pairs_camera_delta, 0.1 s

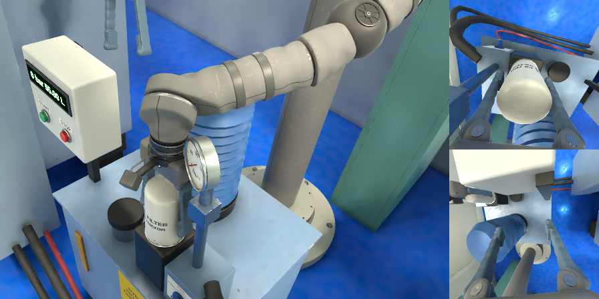R -211 -224 826, -4 93 37, -79 -26 56, 95. L -113 121 740, -13 76 63, -74 -50 45, 92. Camera 791, 12 -74 -66

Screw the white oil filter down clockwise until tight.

R: position x=+0 y=+0 z=+0 | L: position x=+0 y=+0 z=+1 rotation rx=+4.3 ry=-26.1 rz=-21.4
